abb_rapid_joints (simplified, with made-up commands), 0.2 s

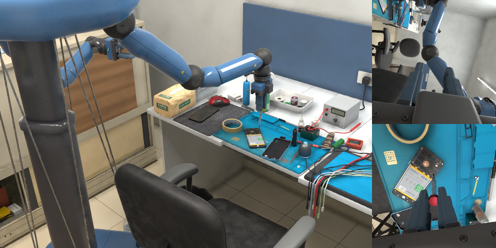R joints 55 39 61 0 -100 65, 415 -686 886, 0 0 -100, 87 -49 0, 16. L joints -14 22 87 92 -96 19, 473 -113 1097, -35 -94 -1, -1 0 100, 35. Torso joints 686. Base. Camera -1325 -737 1774, 85 19 -49, 19 -98 -4
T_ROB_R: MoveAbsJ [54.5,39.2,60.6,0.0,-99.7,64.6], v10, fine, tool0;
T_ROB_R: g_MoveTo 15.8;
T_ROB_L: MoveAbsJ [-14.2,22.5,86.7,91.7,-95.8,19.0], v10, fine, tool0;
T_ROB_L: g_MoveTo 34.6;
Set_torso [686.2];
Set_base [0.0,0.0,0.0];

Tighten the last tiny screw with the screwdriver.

T_ROB_R: MoveAbsJ [54.2,39.2,60.6,0.0,-99.8,39.4], v20, fine, tool0;
T_ROB_R: g_MoveTo 0.5;
Set_base [-0.1,0.0,0.0];
